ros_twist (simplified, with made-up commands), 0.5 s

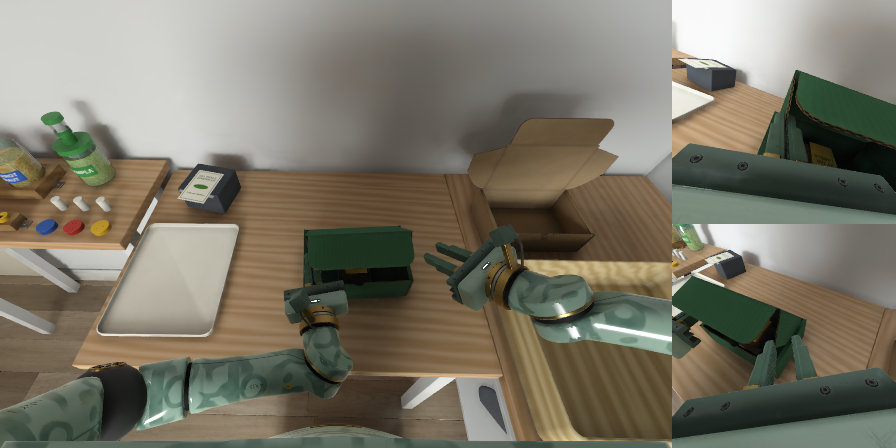R 421 -190 175, 71 50 -50, 64 -75 16, 22. L 441 51 123, 99 15 -6, 16 -98 8, 2. Base. Head 0 52. Camera 115 0 654, 62 0 -78, 0 -100 0

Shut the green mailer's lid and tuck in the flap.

right_twist: {linear: {x: 0.018, y: 0.033, z: 0.068}, angular: {x: -0.36, y: 0.41, z: 0.64}}
right_gripper: {position: 0.062}
left_twist: {linear: {x: 0.000, y: 0.000, z: 0.000}, angular: {x: 0.00, y: 0.00, z: 0.00}}
left_gripper: {position: 0.004}
cmd_vel: {linear: {x: 0.000, y: 0.000}, angular: {z: 0.000}}
head: {pan: 0.00, tilt: 0.00}
